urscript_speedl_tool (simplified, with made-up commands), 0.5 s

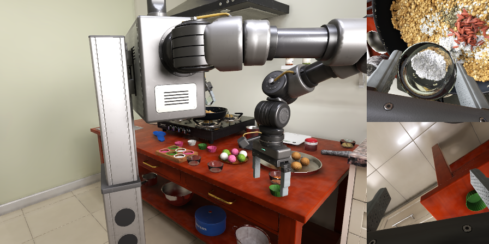R 244 335 635, 0 100 0, -33 0 94, 110. L 168 202 1526, 38 92 -6, -59 29 75, 70. Base. Camera 451, -1 21 98, 100 4 0

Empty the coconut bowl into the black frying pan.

right: speedl(in_tool([0.000, 0.000, 0.000, 0.00, 0.00, 0.00]), a=5)
right: rq_move(0)
left: speedl(in_tool([0.020, 0.002, -0.003, 0.18, -0.68, 0.17]), a=5)
left: rq_move(107)
set_base([0.000, 0.000, 0.000])
